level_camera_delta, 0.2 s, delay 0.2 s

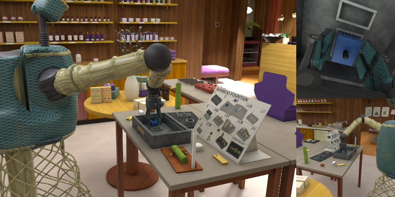R 34 561 1572, 1 100 -1, -94 0 -35, 56. Base. Camera 606, 0 26 97, 100 0 0

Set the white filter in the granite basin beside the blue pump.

R499468503500503500518
